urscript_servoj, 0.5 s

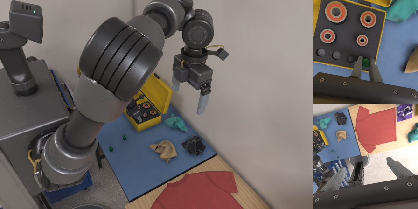R joints 161 22 -138 95 -80 61 140, 446 -281 656, 0 0 -100, 0 -100 0, 110. L joints 12 -1 2 98 -18 -91 16, 549 241 81, 34 0 -94, -1 -100 0, 19. Torso joints 845. Base. Camera 88 -672 1072, 41 64 -65, 85 -52 3
servoj([2.8093, 0.3766, -2.4006, 1.6561, -1.4018, 1.0664, 2.4382]) # right
rq_move(0) # right
servoj([0.2157, -0.0134, 0.0316, 1.7171, -0.3119, -1.5881, 0.2739]) # left
rq_move(211) # left
set_torso([0.845])
set_base([0.000, 0.000, 0.0000])

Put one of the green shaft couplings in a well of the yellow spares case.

servoj([2.8103, 0.3742, -2.4031, 1.6524, -1.4035, 1.0691, 2.4337]) # right
servoj([0.2169, -0.0142, 0.0323, 1.7179, -0.3121, -1.5904, 0.2733]) # left
rq_move(176) # left
set_base([0.000, 0.000, -0.0005])
